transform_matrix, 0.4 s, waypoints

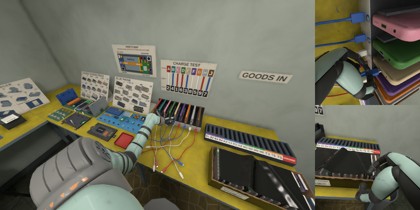R 381 -285 1014, 2 57 -82, 100 -3 0, 14, tips 14 21 91, 14 58 92, 6 37 62. L 567 361 886, 87 -49 8, -9 0 100, 3, tips 15 -28 90, 16 -48 92, 6 -38 53. Base. Head 43 35. Camera 84 60 1462, 56 56 -61, 69 -73 -4
right matrix: 0.027 0.999 0.019 0.381 0.821 -0.033 0.570 -0.285 0.570 0.000 -0.822 1.014; gripper: 0.014; thumb: 0.014 0.021 0.091; index: 0.014 0.058 0.092; middle: 0.006 0.037 0.062
left matrix: 0.492 -0.090 0.866 0.567 0.869 -0.002 -0.494 0.361 0.046 0.996 0.077 0.886; gripper: 0.003; thumb: 0.015 -0.028 0.090; index: 0.016 -0.048 0.092; middle: 0.006 -0.038 0.053
base: 0.000 0.000 0.000
head: 0.758 0.618

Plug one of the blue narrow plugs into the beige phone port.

right matrix: 0.027 0.999 0.019 0.381 0.821 -0.033 0.570 -0.285 0.570 0.000 -0.821 1.014
left matrix: 0.564 0.020 0.826 0.567 0.825 0.034 -0.564 0.363 -0.040 0.999 0.003 0.885; gripper: 0.000; thumb: 0.017 -0.038 0.085; index: 0.018 -0.037 0.086; middle: 0.006 -0.038 0.052
